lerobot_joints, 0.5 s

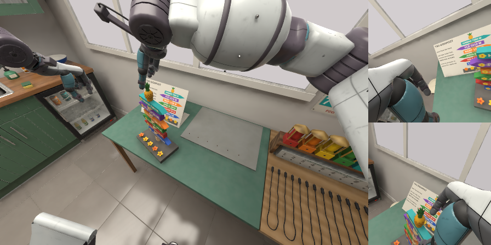R joints 108 13 -78 115 60 -86 104, 538 255 535, 0 38 -93, 100 8 3, 41, tips 21 16 153, 21 100 154, 9 55 93. L joints 102 100 -81 120 76 -67 33, 510 568 439, 0 0 -100, -98 -18 0, 26, tips 22 -26 153, 22 -90 155, 9 -55 93. Torso joints 550. Base. Head 12 46. Camera 131 17 752, 68 15 -71, 22 -98 0
{"right_j1.pos": 107.8, "right_j2.pos": 13.3, "right_j3.pos": -77.6, "right_j4.pos": 114.8, "right_j5.pos": 60.0, "right_j6.pos": -85.7, "right_j7.pos": 103.9, "right_grip.pos": 34, "right_thumb_x.pos": 21.3, "right_thumb_y.pos": 16.3, "right_thumb_z.pos": 153.1, "right_index_x.pos": 21.1, "right_index_y.pos": 100.0, "right_index_z.pos": 154.4, "right_middle_x.pos": 8.6, "right_middle_y.pos": 54.6, "right_middle_z.pos": 93.0, "left_j1.pos": 102.4, "left_j2.pos": 99.9, "left_j3.pos": -80.9, "left_j4.pos": 120.2, "left_j5.pos": 75.7, "left_j6.pos": -67.4, "left_j7.pos": 33.4, "left_grip.pos": 22, "left_thumb_x.pos": 21.5, "left_thumb_y.pos": -26.2, "left_thumb_z.pos": 152.9, "left_index_x.pos": 22.2, "left_index_y.pos": -90.4, "left_index_z.pos": 154.9, "left_middle_x.pos": 8.6, "left_middle_y.pos": -54.5, "left_middle_z.pos": 92.6, "t1.pos": 550.3, "forward.pos": 0.0, "left.pos": 0.0, "turn_left.pos": 0.0, "pan.pos": 12.5, "tilt.pos": 45.6}

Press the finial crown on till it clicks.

{"right_j1.pos": 106.9, "right_j2.pos": 16.7, "right_j3.pos": -76.1, "right_j4.pos": 118.3, "right_j5.pos": 62.5, "right_j6.pos": -83.2, "right_j7.pos": 99.4, "right_grip.pos": 34, "right_thumb_x.pos": 21.4, "right_thumb_y.pos": 17.3, "right_thumb_z.pos": 153.1, "right_index_x.pos": 21.2, "right_index_y.pos": 100.2, "right_index_z.pos": 154.7, "right_middle_x.pos": 8.6, "right_middle_y.pos": 54.6, "right_middle_z.pos": 93.1, "left_j1.pos": 102.3, "left_j2.pos": 99.8, "left_j3.pos": -80.9, "left_j4.pos": 120.1, "left_j5.pos": 75.6, "left_j6.pos": -67.5, "left_j7.pos": 33.4, "left_grip.pos": 22, "left_thumb_x.pos": 22.0, "left_thumb_y.pos": -26.1, "left_thumb_z.pos": 153.0, "left_index_x.pos": 22.3, "left_index_y.pos": -90.5, "left_index_z.pos": 154.5, "left_middle_x.pos": 8.6, "left_middle_y.pos": -54.7, "left_middle_z.pos": 92.7, "t1.pos": 550.3, "forward.pos": 0.0, "left.pos": 0.0, "turn_left.pos": 0.0, "pan.pos": 12.4, "tilt.pos": 45.6}
